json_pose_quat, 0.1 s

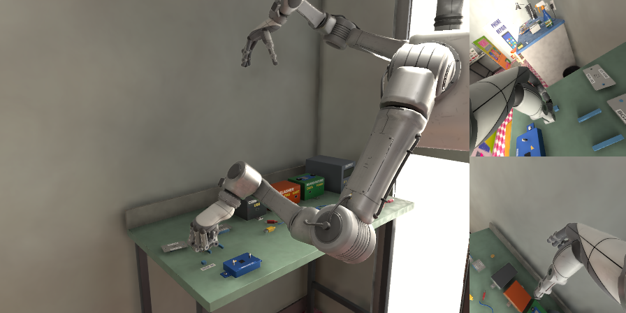R 619 11 563, 0 0 -100, 100 0 0, 104, tips 9 -10 133, 25 112 135, 7 113 135, -11 113 131. L 550 425 44, 10 1 -99, -28 -96 -4, 0, tips 18 -39 122, 19 -62 123, 7 -48 71, -11 -45 63. Camera -36 1087 522, 57 -79 -23, -82 -58 -2
{"right": {"position": [0.619, 0.011, 0.563], "rotation": [0.000, -0.707, -0.707, 0.002], "gripper": 0.104, "thumb": [0.009, -0.010, 0.133], "index": [0.025, 0.112, 0.135], "middle": [0.007, 0.113, 0.135], "ring": [-0.011, 0.113, 0.131]}, "left": {"position": [0.550, 0.425, 0.044], "rotation": [0.012, -0.988, 0.143, -0.051], "gripper": 0.000, "thumb": [0.018, -0.039, 0.122], "index": [0.019, -0.062, 0.123], "middle": [0.007, -0.048, 0.071], "ring": [-0.011, -0.045, 0.063]}}

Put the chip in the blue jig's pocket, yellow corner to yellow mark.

{"right": {"rotation": [0.000, -0.707, -0.707, 0.001]}, "left": {"position": [0.546, 0.424, 0.057], "rotation": [0.007, -0.972, 0.230, -0.051], "thumb": [0.018, -0.042, 0.120], "index": [0.020, -0.060, 0.121]}}
